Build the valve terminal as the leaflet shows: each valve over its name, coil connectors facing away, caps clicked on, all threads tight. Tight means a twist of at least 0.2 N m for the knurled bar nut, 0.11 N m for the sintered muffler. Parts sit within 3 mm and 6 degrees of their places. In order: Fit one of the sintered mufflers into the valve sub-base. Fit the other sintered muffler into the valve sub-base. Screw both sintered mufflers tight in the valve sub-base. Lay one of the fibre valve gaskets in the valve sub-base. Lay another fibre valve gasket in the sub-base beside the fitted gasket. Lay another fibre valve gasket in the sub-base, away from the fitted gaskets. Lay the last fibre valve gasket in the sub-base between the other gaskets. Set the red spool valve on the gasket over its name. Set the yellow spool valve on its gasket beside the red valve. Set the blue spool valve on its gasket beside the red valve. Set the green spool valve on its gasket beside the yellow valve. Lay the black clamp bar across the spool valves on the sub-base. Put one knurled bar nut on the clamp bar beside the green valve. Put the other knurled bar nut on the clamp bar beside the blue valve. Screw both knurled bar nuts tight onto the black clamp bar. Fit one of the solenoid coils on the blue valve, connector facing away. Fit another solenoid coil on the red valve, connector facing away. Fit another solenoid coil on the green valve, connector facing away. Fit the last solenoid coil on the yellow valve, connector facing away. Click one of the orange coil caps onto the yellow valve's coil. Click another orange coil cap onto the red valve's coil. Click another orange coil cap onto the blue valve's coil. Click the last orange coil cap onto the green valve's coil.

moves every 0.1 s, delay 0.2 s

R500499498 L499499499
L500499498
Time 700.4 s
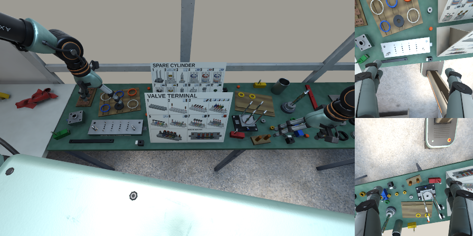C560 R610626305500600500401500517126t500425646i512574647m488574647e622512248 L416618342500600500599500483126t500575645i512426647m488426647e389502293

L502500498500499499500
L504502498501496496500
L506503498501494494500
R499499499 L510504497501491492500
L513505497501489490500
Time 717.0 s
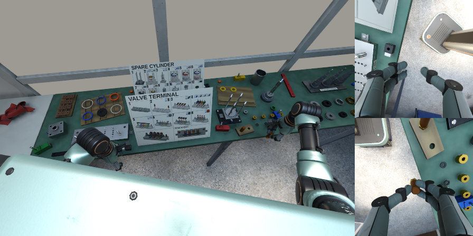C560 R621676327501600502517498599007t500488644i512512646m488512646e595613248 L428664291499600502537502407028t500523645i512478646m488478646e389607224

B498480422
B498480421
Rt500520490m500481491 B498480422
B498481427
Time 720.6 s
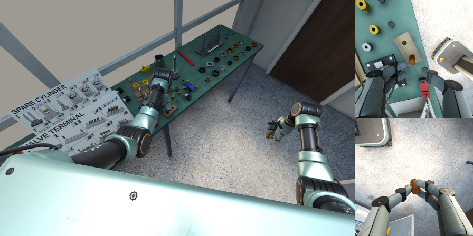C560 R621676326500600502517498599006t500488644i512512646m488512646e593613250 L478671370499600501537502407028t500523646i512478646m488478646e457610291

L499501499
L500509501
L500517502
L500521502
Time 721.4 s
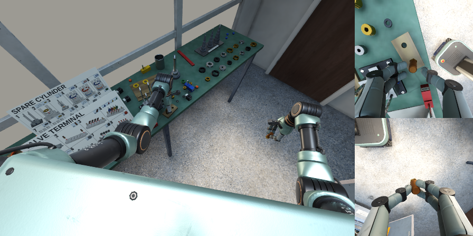C560 R621676327500600502517498599006t500488644i512512646m488512646e593613250 L479681370499600501537502407024t500521646i512480646m488480646e457609294

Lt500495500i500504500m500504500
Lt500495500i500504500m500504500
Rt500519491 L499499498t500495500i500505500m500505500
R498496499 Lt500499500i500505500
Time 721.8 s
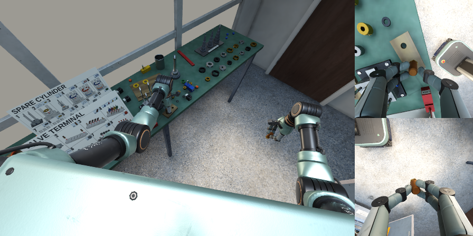C560 R621676327500600502517498599006t500488644i512512646m488512646e593613250 L479682371499600502537502407014t500515646i512484646m488484646e457609294

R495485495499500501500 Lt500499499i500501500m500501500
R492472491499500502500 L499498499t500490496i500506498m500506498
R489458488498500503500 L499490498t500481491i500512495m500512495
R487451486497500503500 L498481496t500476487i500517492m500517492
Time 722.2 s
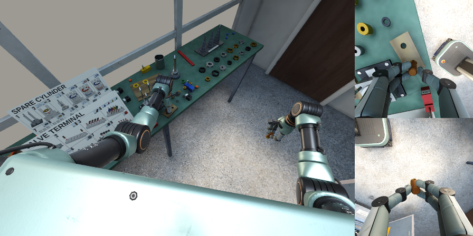C560 R620672325499600501517499599007t500488645i512511646m488512646e595613248 L479682371499600502537502407011t500514646i512486647m488487647e457609294

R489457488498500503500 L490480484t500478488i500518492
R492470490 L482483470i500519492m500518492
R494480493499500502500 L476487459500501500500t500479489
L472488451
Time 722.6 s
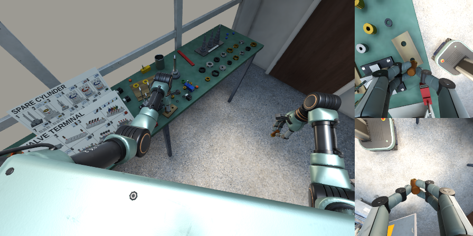C560 R615655321496600499517502599007t500488645i512511646m488512646e600610244 L476676366499600502537502407006t500510644i512487647m488487646e456615286

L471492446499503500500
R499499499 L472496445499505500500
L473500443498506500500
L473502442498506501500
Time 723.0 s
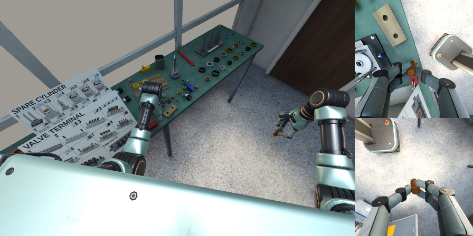C560 R614651320494600498517503599007t500488645i512511646m488512646e601610245 L465671346500600502534502406006t500511644i512487647m488488646e450625264

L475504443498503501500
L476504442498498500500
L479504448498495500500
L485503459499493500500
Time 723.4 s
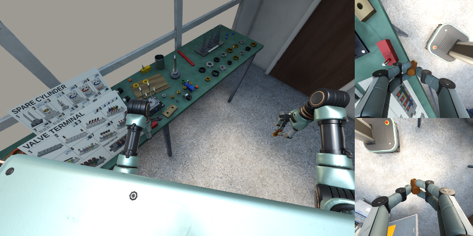C560 R615651320494600498517503599007t500488645i512511646m488512646e601610245 L454673321499600500529500404006t500511644i512487647m488488646e442628240

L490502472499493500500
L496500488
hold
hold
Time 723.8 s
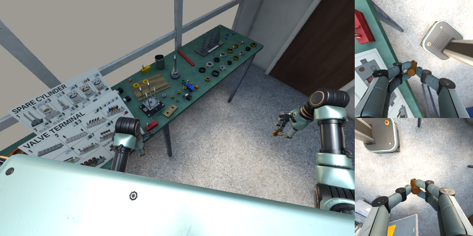C560 R615651320494600498517503599007t500488645i512511646m488512646e601610246 L449674306499600499537499407006t500511644i512487647m488488646e437626229

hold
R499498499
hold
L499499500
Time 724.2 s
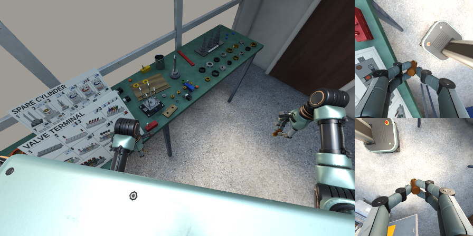C560 R614651320494600498517503599007t500488645i512511646m488512646e601610245 L449674306499600498537499407006t500511644i512487647m488488646e437626229

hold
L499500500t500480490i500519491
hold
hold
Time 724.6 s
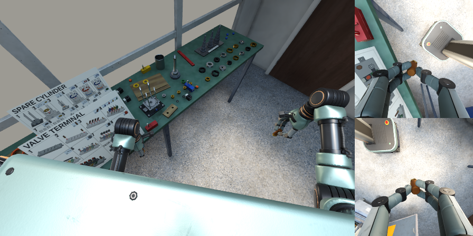C560 R615651320494600498517503599007t500488645i512511646m488512646e601610245 L449674306499600498537499407006t500511645i512487647m488488646e437626229

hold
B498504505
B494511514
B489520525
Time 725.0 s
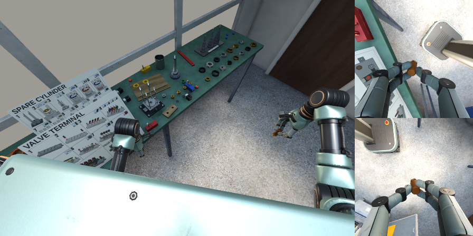C560 R615651320494600498517503599007t500488645i512511646m488512646e600610246 L449674306499600498537499407006t500511645i512487646m488488646e437626229

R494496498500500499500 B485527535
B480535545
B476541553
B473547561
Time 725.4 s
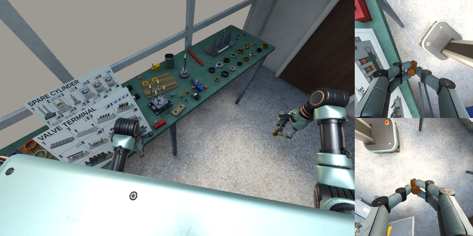C560 R613651320494600498517503599007t500488645i512511646m488512646e596610246 L448674306499600498537499407006t500511645i512487646m488488646e433626227

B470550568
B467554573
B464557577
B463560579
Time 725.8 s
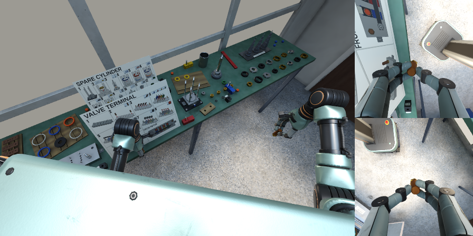C560 R614651320494600498517503599007t500488645i512511646m488512646e596610246 L448674305499600498537499407006t500511645i512487646m488488646e433626225

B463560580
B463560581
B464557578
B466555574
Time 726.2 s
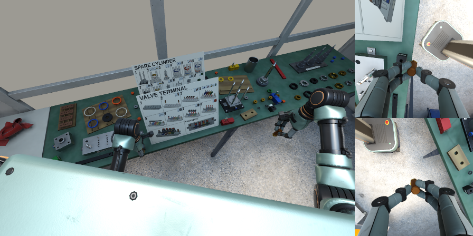C560 R614651320494600498517503599007t500488645i512511646m488512646e596610246 L449674305499600498537499407006t500511645i512487646m488488646e434626225

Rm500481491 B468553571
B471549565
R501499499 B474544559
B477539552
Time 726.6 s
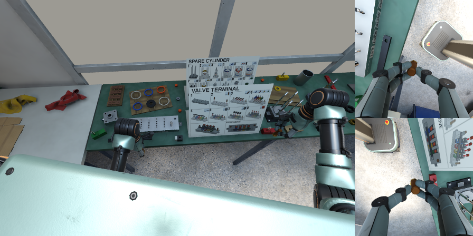C560 R615651320495600498517503599007t500488645i512511646m488512646e598610247 L449674306500600498537498407006t500511645i512487646m488488646e435626227

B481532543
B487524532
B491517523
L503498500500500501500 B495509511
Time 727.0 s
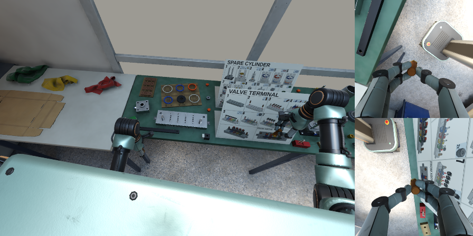C560 R615651320495600498517503599007t500488645i512511646m488512646e601610246 L450674306500600498537498407006t500511645i512487646m488488646e438626228

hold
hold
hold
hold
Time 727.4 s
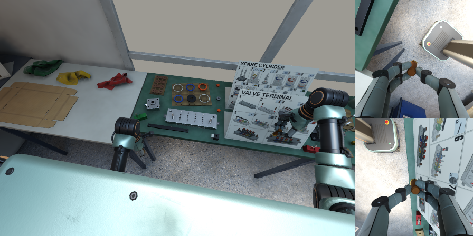C560 R615651320495600498517503599007t500488645i512511646m488512646e601610246 L449674306499600498537499407006t500511645i512487646m488488646e438626229

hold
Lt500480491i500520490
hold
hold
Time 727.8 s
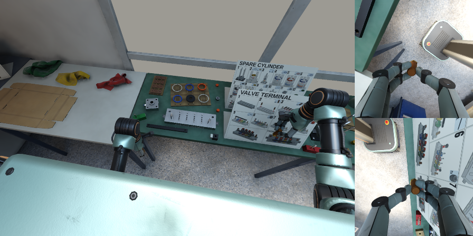C560 R615651320494600498517503599007t500488645i512511646m488512646e601610245 L449674306499600498537499407006t500511645i512487646m488488646e438626229

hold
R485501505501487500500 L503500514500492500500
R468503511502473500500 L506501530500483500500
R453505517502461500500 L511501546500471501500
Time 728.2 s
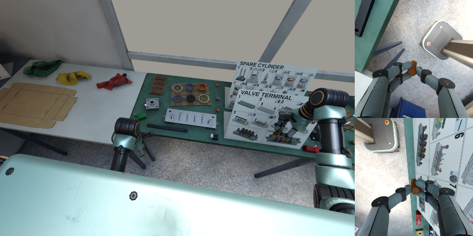C560 R614651320495600498515503599007t500488645i512511646m488512646e599611246 L449674306499600498538499408006t500511645i512488646m488489646e438627231

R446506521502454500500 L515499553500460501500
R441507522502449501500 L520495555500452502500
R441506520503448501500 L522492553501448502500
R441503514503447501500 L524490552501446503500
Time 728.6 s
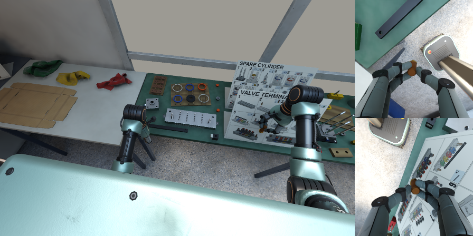C560 R594654328495600498456499590007t500488645i512511646m488512646e580618255 L455674327498600497577499437006t500511645i512488646m488489646e445627254

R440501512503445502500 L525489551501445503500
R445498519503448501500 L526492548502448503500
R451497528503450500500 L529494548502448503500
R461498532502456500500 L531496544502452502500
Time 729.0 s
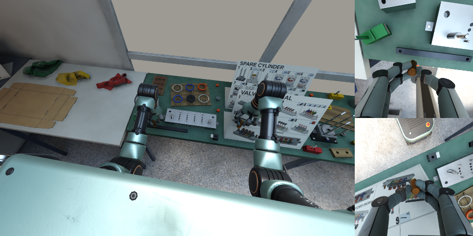C560 R569656335494600498405495532007t500488645i512511646m488512646e556619262 L466670349497600495599504510006t500511645i512488646m488489646e453620277

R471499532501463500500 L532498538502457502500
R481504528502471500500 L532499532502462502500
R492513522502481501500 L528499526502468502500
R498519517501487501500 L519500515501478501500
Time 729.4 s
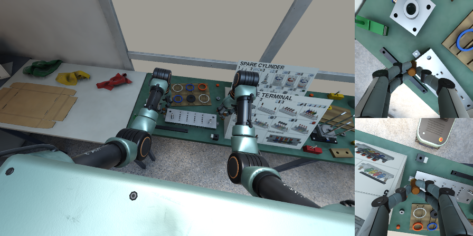C560 R553656349496600497404495471007t500488645i512511646m488512646e547612273 L479670368496600495570507571006t500511645i512488646m488489646e460606295

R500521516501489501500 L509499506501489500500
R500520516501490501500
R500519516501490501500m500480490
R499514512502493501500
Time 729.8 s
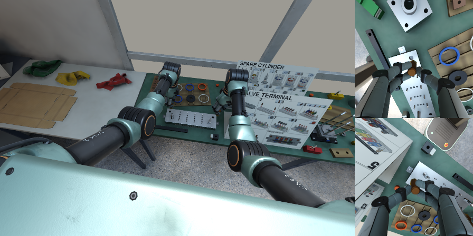C560 R552664357495600497412495452007t500488645i512511646m488512646e549607280 L486670374496600495549507587006t500511645i512488646m488489646e462599302

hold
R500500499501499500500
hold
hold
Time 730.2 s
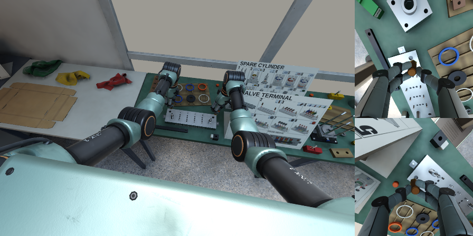C560 R552670362494600498417494445006t500488645i512511646m488512646e550604283 L486670374496600495549506587006t500511645i512488646m488489646e462599302

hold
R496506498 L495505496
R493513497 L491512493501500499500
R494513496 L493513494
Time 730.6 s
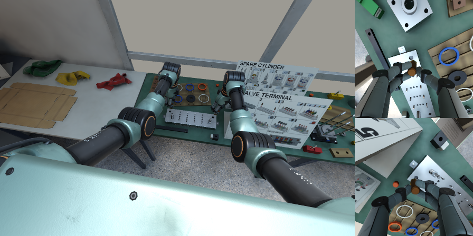C560 R552670362495600499417495445006t500488645i512511646m488512646e550604283 L486670374496600495549506587006t500511645i512488646m488489646e462600302

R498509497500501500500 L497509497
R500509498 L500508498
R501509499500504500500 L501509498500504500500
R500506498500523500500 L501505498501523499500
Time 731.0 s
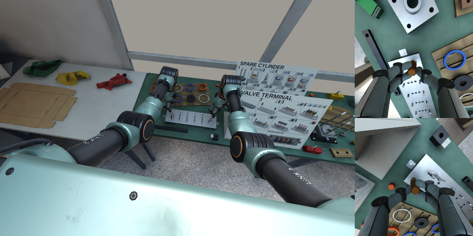C560 R550676361495600498416494445006t500488645i512511646m488512646e550604283 L484676373497600496549505587006t500511645i512488646m488489646e461602300

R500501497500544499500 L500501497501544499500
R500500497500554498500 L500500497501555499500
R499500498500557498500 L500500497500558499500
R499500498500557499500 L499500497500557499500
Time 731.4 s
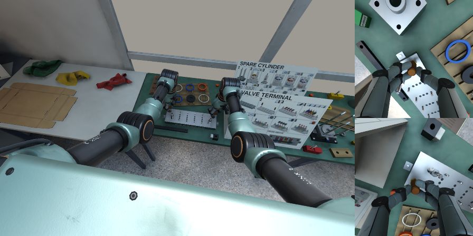C560 R550678361495600500401495486006t500488645i512511646m488512646e549605282 L484678372497600498581504558006t500511645i512487646m488489646e461603299

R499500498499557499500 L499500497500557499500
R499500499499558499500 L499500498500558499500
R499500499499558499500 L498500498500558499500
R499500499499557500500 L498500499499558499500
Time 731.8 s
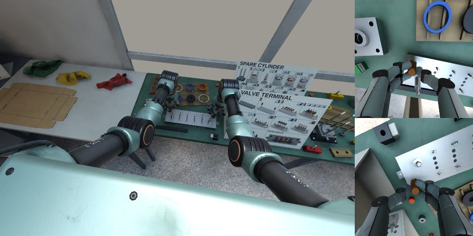C560 R550678361498600502423497564006t500488645i512511646m488511646e548606281 L484678372498600501597502478006t500511645i512487646m488489646e461606297

R499500499498556500500 L498500499499557499500
R499500500498557500500 L499500500499557499500
R499500500499557500500 L499500500499557500500
R499500500500558500500 L499500500500558500500t500479489i500518492m500516493
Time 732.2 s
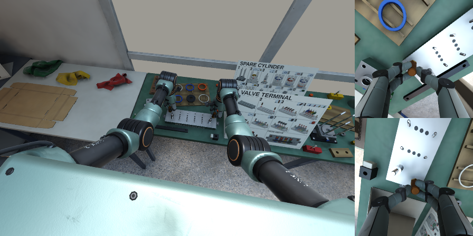C560 R550678361500600500496500600006t500488645i512511645m488511645e548605282 L483678371500600501548501412006t500511646i512488646m488489646e460607296

R500500500500556500500 L500500500500556500500
R500500500500558500500 L500500500500558500500
R500500500500558500500 L500500500500558500500
R500500500500557500500 L500500500500558500500
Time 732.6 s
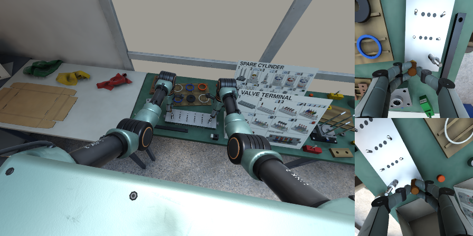C560 R549678361500600500572500569006t500487645i512511645m488511645e548605283 L483678372499600500466500406006t500511646i512488646m488489646e460606296

R500500500500556500500 L501500500500557500500
R501500500500557500500 L501500500499557500500
R501500500500557500500 L501500500499557500500
R501500500500557500500i500485494m500482491 L502500500500557500500
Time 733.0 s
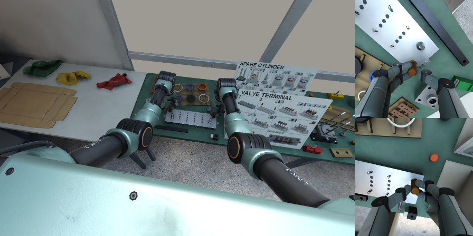C560 R549678361500600500600500491006t500487645i512511645m488511645e548604283 L482678372500600500407500464006t500511646i512488646m488489646e459606297

R501500500500556500500 L502500499500557500500
R501500499500555500500 L502500499500558500500
R501500499501536500500 L502500499499558500500
R501500499501515500500 L502500498499558500500
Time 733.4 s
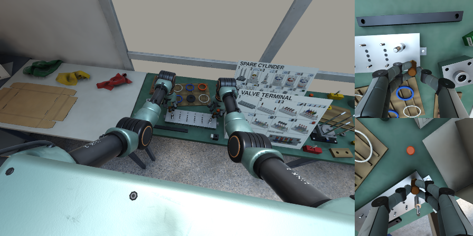C560 R549678362500600500561500420006t500488645i512511646m488511645e548604283 L483678372500600501411499546006t500511646i512488646m488489646e459606297

L502500498500557500500
L502500498500557500500
L501500497500542500500
L500500497500518500500
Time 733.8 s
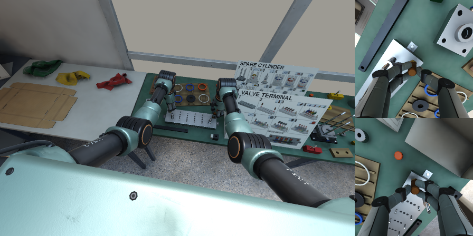C560 R549678362500600500541500409006t500488645i512511646m488511645e548604283 L483678373500600500476500597006t500511646i512488646m488489646e460605297

hold
L500500498
hold
hold
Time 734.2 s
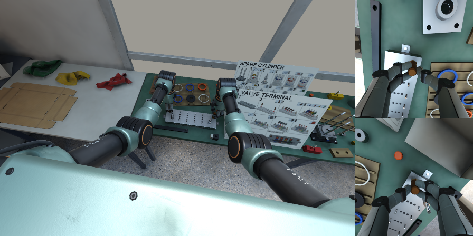C560 R549678362500600500541500409006t500488645i512511646m488511645e548604283 L483678373500600500502500600006t500511646i512488646m488489646e460605297

R501500499500498500500t500519491i500487495m500484493 L500500498500499500500t500480490i500516493m500514494
R500500499500497500500t500509497i500494498m500493497 L500500497500497500500t500491496i500508497m500506497
R500500499500497500500t500499500i500501500m500501500 Lt500501500i500499500m500499500
R500500499500493500500t500498500i500502500m500501500 L500500498500493500500t500502500i500498500m500498500
R500500498500474500500t500497500i500502500m500502500 L500500498500474500500t500502500i500497500m500497500
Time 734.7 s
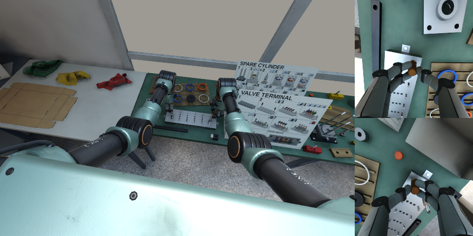C560 R549678362500600500543500410008t500487645i512511646m488512646e548604283 L483678373500600500500500600007t500513646i512488646m488489646e460606297

R500500498500455500500t500496500i500503500m500503500 L499500498500454500500t500503499i500496500m500496500
R500499498500445500500i500503500m500503500 L499499498500445500500t500505499i500494500m500494500
R499498498500444500500m500503500 L499498498500444500500t500505499i500496500m500496500
R499498497500444500500m500501500 L499498498500443500500t500503500i500499501m500498501
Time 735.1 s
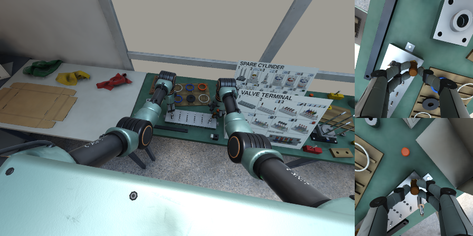C560 R549678361500600500578500438015t500483646i512515646m488515646e548604283 L483678372500600500455500589015t500517646i512484646m488485646e459606296

R499498497500444500500t500499500i500502500m500501500 L499498498500443500500m500499501
R500499497500444500500m500501500 L499498498500443500500
R500499498500444501500t500499500 L499499498500443500500t500499500
R501499498500443500500m500501501 L500499498500442500500
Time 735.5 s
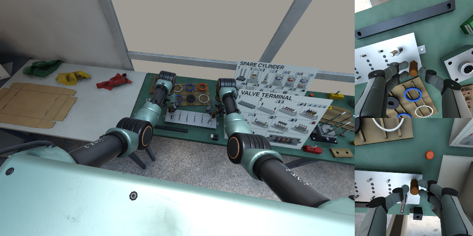C560 R549678361500600500599500516018t500481646i512517646m488517646e547605282 L483678372500600500403500526022t500520645i512481647m488482647e459606296

R501499498500443500500 L500499498500443500500
R500499497500443500500 L500498497500443500500
R501498498500444500500 L500499497500443500500
R501499498500443500500 L501499498501442500500
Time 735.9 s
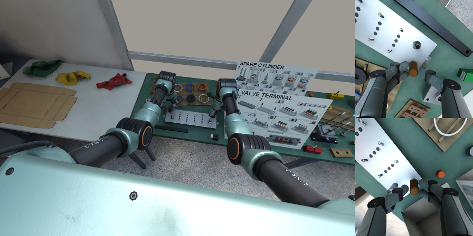C560 R549678361500600500554500584020t500481646i512518646m488518647e547605282 L483678371500600500416500445021t500519645i512482647m488482647e459606296

R501499499500444500500 L501499499501443500500
R501499499500444500500 L501499499500443500500
R501498499500444500500 L501498499500443500500
R501499499500443500500 L501498499500443500500
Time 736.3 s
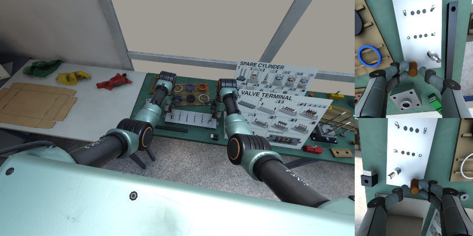C560 R550678361500600500474500597020t500481646i512518646m488518647e548605282 L483678371500600500486500401021t500519645i512482647m488482647e460606296

R500499499500444500500 L501499498501443500500
R500499499500444500500t500505500i500496501m500494500 L500499499501443500500t500495500i500506500m500505500
R500498499500444500500 L500499499500443500500
R500498500500445500500t500505500i500496500m500494500 L500498500500444500500t500495500i500506500m500505500
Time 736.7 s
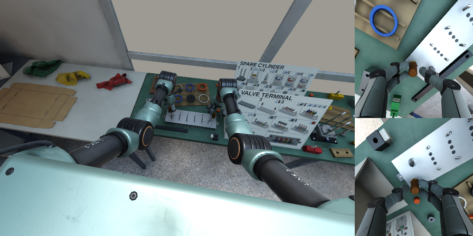C560 R550678361500600500410500545020t500481646i512518646m488518647e548605282 L483678371500600500566500425020t500519645i512482647m488482647e460606296

R500499500500444500500t500505500i500494500m500494500 L500499500500444500500t500495500i500506500m500506500
R500499499500449500500t500503499i500497499m500497499 L500499499501448500500t500499500i500502500m500501500
R500499498500485500500t500511495i500490496m500492496 L500499498501485500500t500492496i500506497m500508496
R501499497500528500500t500519490i500484492m500486493 L500499497500528500500t500484492i500511494m500514493
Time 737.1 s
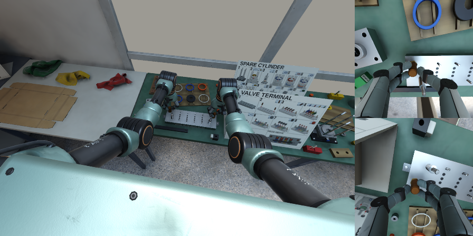C560 R550678361500600500406500465010t500486646i512514648m488511647e548604283 L484678372500600500600500497010t500514646i512489647m488486648e460606296

R501498497500552500500t500516492i500487494m500489495 L500499497499552500500t500477488i500517492m500518492
R500498497500557500500t500517492i500486494m500488495 L500498497500557500500t500480490i500514493m500516493
R500498497500556500500t500518491i500484494m500486494 L499498497500557500500t500479489i500515493m500517492
R499498497501557500500t500520490i500483493m500485493 L499498497500557500500t500482490i500513494m500515493
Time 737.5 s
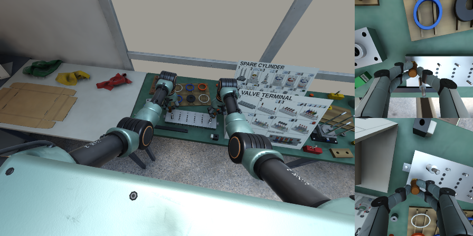C560 R550678361500600500400500505007t500487645i512513646m488511646e548605282 L484679371500600500591500458007t500512645i512490646m488488646e460606296

R499498498500558500500 L499498498500558500500t500480489i500514493m500517492
R499498498500557500500t500522489i500482492m500484493 L498498498500557499500
R499498498500557500500 L498498499500558500500
R498498498500558499500 L498498499500558500500t500485493i500510496m500513495
